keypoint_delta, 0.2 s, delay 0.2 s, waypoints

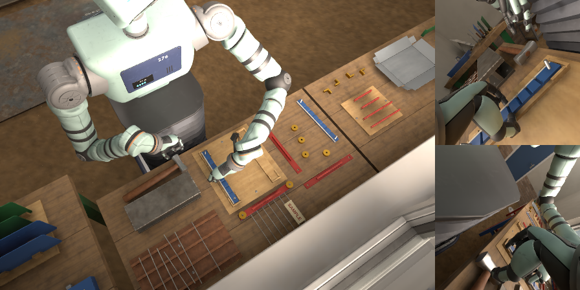R -152 930 413, 11 98 -15, 80 0 59, 29, tips 12 11 105, 12 68 106, 5 37 62. L 6 995 342, -1 100 4, 85 -1 52, 10, tips 15 -24 90, 15 -54 91, 5 -38 53. Base. Camera 1001, 0 90 43, 100 0 0

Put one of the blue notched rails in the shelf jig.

R501500500496500497503500503t500500500i500500500m500500499 L500500500505500502497500497t500502500i500498500m500500501 B500500500
